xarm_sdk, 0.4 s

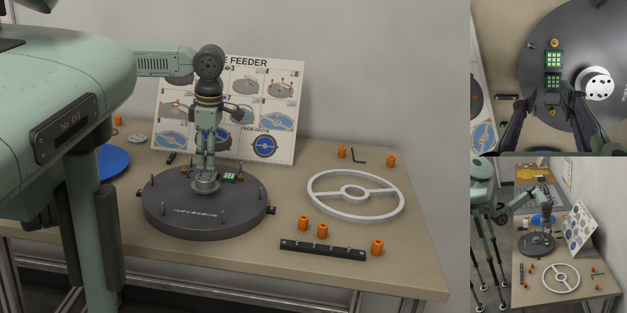R 591 -199 78, 0 0 -100, -100 0 0, 42. Base. Camera -379 -414 589, 88 13 -45, 17 -98 4
arm.set_servo_cartesian([591.3, -199.5, 77.8, 180.0, 0.0, -90.1])
arm.set_gripper_position(299)
base.move(0.0, 0.0, 0.0)

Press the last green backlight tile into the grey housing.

arm.set_servo_cartesian([596.5, -117.8, 112.2, 179.9, 0.0, -90.1])
base.move(-0.2, -0.1, 0.0)
